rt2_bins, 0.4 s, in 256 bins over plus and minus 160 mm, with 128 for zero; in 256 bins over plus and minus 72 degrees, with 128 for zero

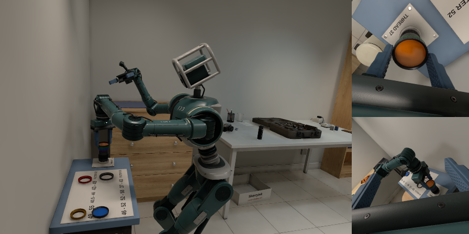R 436 -227 401, 42 90 -14, 81 -44 -39, 110. L 496 34 108, -1 1 -100, 81 59 0, 58. Base. Camera 369 1180 524, -19 -95 -23, -98 18 7

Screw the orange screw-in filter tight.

0 128 128 128 128 128 128 0 128 128 128 128 129 59 128 128 128 128
